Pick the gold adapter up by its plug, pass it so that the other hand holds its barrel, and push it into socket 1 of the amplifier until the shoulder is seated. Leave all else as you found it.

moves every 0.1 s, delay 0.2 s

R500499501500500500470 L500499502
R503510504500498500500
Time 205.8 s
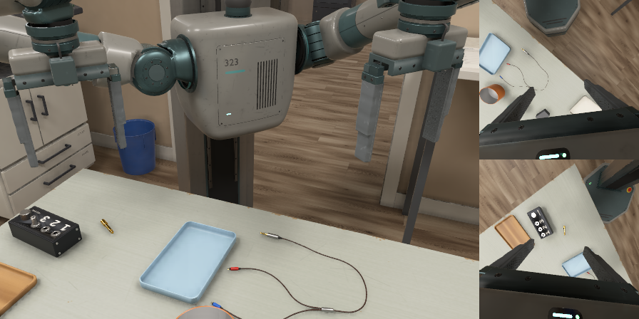C529 R431582401500600500589500545128e357534438 L557574389500600500589500545128e602520460

R507527508500494500460
R510544512500491500466
R511556512500489500460
R510561512500488500472
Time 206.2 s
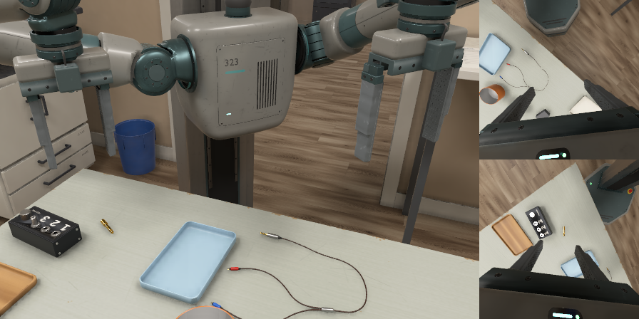C529 R432589402500600500587500549064e357538437 L557574389500600500589500545128e602520460

R509563510500488499500 L501499501
R506558508499489499500
R504550505499491499500
R502536504
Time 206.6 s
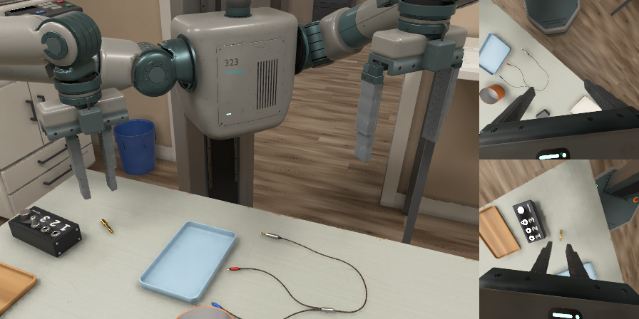C529 R435610405500600500580500561036e356549433 L557574389500600500589500545128e602520460

R502520502500496500500
R501508502
hold
hold
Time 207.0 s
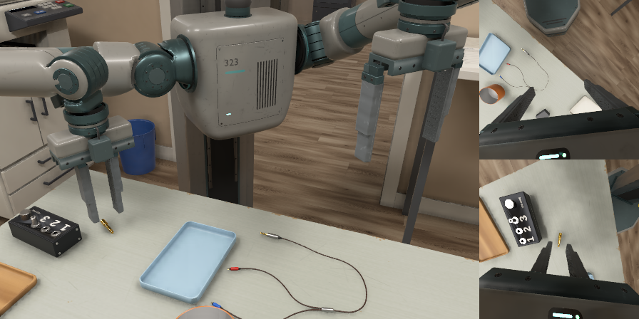C529 R436617406500600500577500564036e355555431 L557574389500600500589500545128e602520460

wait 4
R500498502
hold
R500498502
hold
hold
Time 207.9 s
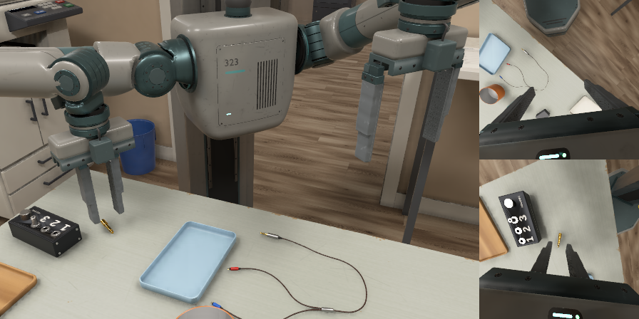C529 R436617406500600500577500564036e355556431 L557574389500600500589500545128e602520460

R500507501
R500515500499501500500
R500520500
R500520501
R500516501
